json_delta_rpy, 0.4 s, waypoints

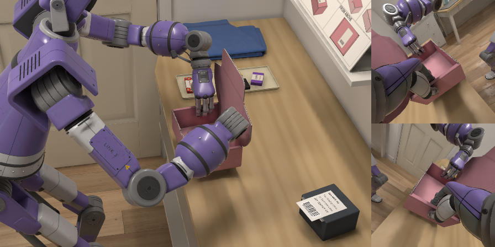R 481 -107 849, 0 0 -100, -1 100 0, 5, tips 15 36 124, 22 55 125, 4 57 125, -12 58 122. L 481 117 848, 0 0 -100, 0 100 0, 4, tips 15 -36 124, 21 -55 126, 4 -55 125, -12 -54 122. Base. Camera 143 -1427 2023, 15 78 -61, 98 -18 0

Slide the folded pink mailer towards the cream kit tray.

{"right": {"position": {"x": 0.0, "y": -0.4, "z": 0.1}, "rotation": {"roll": 0.0, "pitch": 0.0, "yaw": -0.2}, "grip": 0.00, "thumb": {"thumb_x": 2.0, "thumb_y": 18.8, "thumb_z": -6.8}, "index": {"index_x": -1.1, "index_y": -10.1, "index_z": -4.1}, "middle": {"middle_x": 0.6, "middle_y": -6.5, "middle_z": -2.9}, "ring": {"ring_x": 0.3, "ring_y": -3.3, "ring_z": -1.2}}, "left": {"position": {"x": 0.0, "y": 0.2, "z": 0.0}, "rotation": {"roll": 0.1, "pitch": 0.0, "yaw": 0.1}, "grip": 0.00, "thumb": {"thumb_x": 1.9, "thumb_y": -19.6, "thumb_z": -7.7}, "index": {"index_x": -0.9, "index_y": 13.8, "index_z": -5.3}, "middle": {"middle_x": 0.3, "middle_y": 4.6, "middle_z": -2.1}, "ring": {"ring_x": 0.1, "ring_y": 3.2, "ring_z": -0.9}}, "base": {"forward": 11.5, "left": 8.3, "turn_left": -0.1}}
